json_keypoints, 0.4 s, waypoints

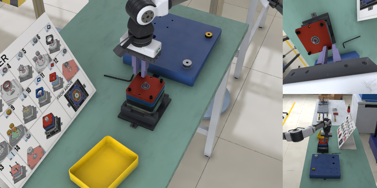R 749 219 117, 0 1 -100, 99 11 0, 17. Camera 203 979 1024, 39 -55 -73, -81 -59 1
{"arm": {"points": [749.0, 218.2, 237.2, 731.1, 217.2, 117.2, 767.5, 221.0, 117.3]}}

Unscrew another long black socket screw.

{"arm": {"points": [748.5, 218.8, 237.7, 738.8, 217.0, 117.7, 758.2, 222.0, 117.7]}}
